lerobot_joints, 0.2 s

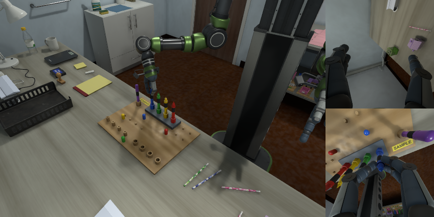R joints 45 1 91 38 -103 77, 386 -438 145, -1 -1 -100, -45 -89 1, 9, tips 0 -14 146, 12 11 147, -12 13 147. L joints 0 -3 132 0 -110 0, 546 222 406, 86 0 -51, -51 0 -86, 126, tips 0 75 145, 12 -74 147, -12 -74 147. Torso joints 777. Base. Camera 1047 142 775, -60 -46 -65, -60 80 -1
{"right_j1.pos": 45.5, "right_j2.pos": 1.4, "right_j3.pos": 90.7, "right_j4.pos": 38.4, "right_j5.pos": -103.4, "right_j6.pos": 76.7, "right_grip.pos": 7, "right_thumb_x.pos": 0.0, "right_thumb_y.pos": -13.9, "right_thumb_z.pos": 146.1, "right_index_x.pos": 11.5, "right_index_y.pos": 11.1, "right_index_z.pos": 146.9, "right_middle_x.pos": -11.5, "right_middle_y.pos": 13.3, "right_middle_z.pos": 147.4, "left_j1.pos": 0.3, "left_j2.pos": -2.8, "left_j3.pos": 132.3, "left_j4.pos": 0.1, "left_j5.pos": -110.2, "left_j6.pos": -0.2, "left_grip.pos": 100, "left_thumb_x.pos": 0.0, "left_thumb_y.pos": 75.2, "left_thumb_z.pos": 145.4, "left_index_x.pos": 11.5, "left_index_y.pos": -74.1, "left_index_z.pos": 146.5, "left_middle_x.pos": -11.5, "left_middle_y.pos": -74.1, "left_middle_z.pos": 146.5, "t1.pos": 777.3, "forward.pos": 0.0, "left.pos": 0.0, "turn_left.pos": 0.0}

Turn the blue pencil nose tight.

{"right_j1.pos": 45.5, "right_j2.pos": -5.5, "right_j3.pos": 97.8, "right_j4.pos": 37.9, "right_j5.pos": -80.2, "right_j6.pos": 105.7, "right_grip.pos": 0, "right_thumb_x.pos": 0.0, "right_thumb_y.pos": -10.6, "right_thumb_z.pos": 144.5, "right_index_x.pos": 11.5, "right_index_y.pos": 9.6, "right_index_z.pos": 145.9, "right_middle_x.pos": -11.5, "right_middle_y.pos": 9.4, "right_middle_z.pos": 145.9, "left_j1.pos": 0.3, "left_j2.pos": -2.8, "left_j3.pos": 132.2, "left_j4.pos": 0.1, "left_j5.pos": -110.2, "left_j6.pos": -0.1, "left_grip.pos": 100, "left_thumb_x.pos": 0.0, "left_thumb_y.pos": 75.2, "left_thumb_z.pos": 145.4, "left_index_x.pos": 11.5, "left_index_y.pos": -74.1, "left_index_z.pos": 146.5, "left_middle_x.pos": -11.5, "left_middle_y.pos": -74.1, "left_middle_z.pos": 146.5, "t1.pos": 777.3, "forward.pos": 0.2, "left.pos": 0.0, "turn_left.pos": 0.0}
